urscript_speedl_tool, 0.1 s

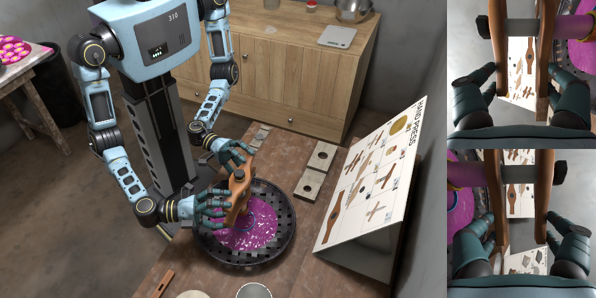R -50 785 527, 100 -1 -2, -1 -100 0, 77, tips 19 -47 131, 19 46 131, -19 46 131, -19 -47 131. L 7 787 676, 71 0 -70, 0 100 0, 77, tips 19 46 131, 19 -46 131, -19 -46 131, -19 47 131. Base. Camera 1745, -6 72 69, 100 8 0

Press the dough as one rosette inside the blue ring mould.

speedl(in_tool([0.000, 0.000, 0.000, 0.00, 0.00, 0.00]), a=5) # right
rq_move(113) # right
set_thumb([0.000, 0.000, 0.000]) # right
set_index([0.000, 0.000, 0.000]) # right
set_middle([0.000, 0.000, 0.000]) # right
set_ring([0.000, 0.000, 0.000]) # right
speedl(in_tool([0.000, 0.000, 0.000, 0.00, 0.00, 0.00]), a=5) # left
rq_move(115) # left
set_thumb([0.000, 0.000, 0.000]) # left
set_index([0.000, 0.000, 0.000]) # left
set_middle([0.000, 0.000, 0.000]) # left
set_ring([0.000, 0.000, 0.000]) # left
set_base([0.000, 0.000, 0.00])
